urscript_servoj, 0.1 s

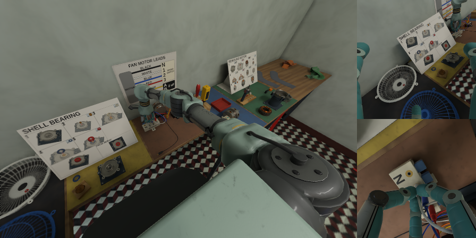R joints 73 11 -83 33 107 -89 108, 661 -158 63, 4 7 -100, 50 -87 -5, 2, tips 0 -8 144, 9 3 145, -9 3 145. L joints -31 46 79 110 -89 100 -152, 284 510 375, 80 -54 -25, -50 -84 21, 142, tips 0 82 147, 71 -41 147, -71 -41 147. Torso joints 443. Base. Head -33 48. Camera 90 -40 676, 57 -37 -74, -54 -84 0
servoj([1.2732, 0.1866, -1.4423, 0.5802, 1.8621, -1.5503, 1.8928]) # right
rq_move(252) # right
set_thumb([0.000, -0.008, 0.144]) # right
set_index([0.009, 0.003, 0.145]) # right
set_middle([-0.009, 0.003, 0.145]) # right
servoj([-0.5458, 0.7943, 1.3702, 1.9209, -1.5613, 1.7513, -2.6558]) # left
rq_move(0) # left
set_thumb([0.000, 0.082, 0.147]) # left
set_index([0.071, -0.041, 0.147]) # left
set_middle([-0.071, -0.041, 0.147]) # left
set_torso([0.443])
set_base([0.000, 0.000, 0.0000])
set_head([-0.5723, 0.8292])

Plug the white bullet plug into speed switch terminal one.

servoj([1.2794, 0.2177, -1.4448, 0.6561, 1.8690, -1.5684, 1.9431]) # right
rq_move(211) # right
set_thumb([0.000, -0.022, 0.146]) # right
set_index([0.018, 0.011, 0.146]) # right
set_middle([-0.018, 0.010, 0.146]) # right
servoj([-0.5493, 0.7915, 1.3770, 1.9213, -1.5591, 1.7557, -2.6592]) # left
set_base([0.000, 0.000, -0.0001])
set_head([-0.5703, 0.8287])
